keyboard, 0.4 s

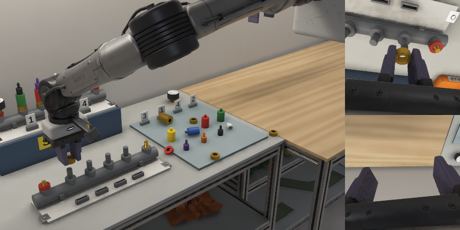R 310 371 1536, 0 100 0, -66 0 -75, 94. L -256 554 906, 0 100 1, -78 1 -63, 23. Base. Camera 1428, 0 44 90, 100 1 0

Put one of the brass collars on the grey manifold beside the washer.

L> a3 f10 s1 x22
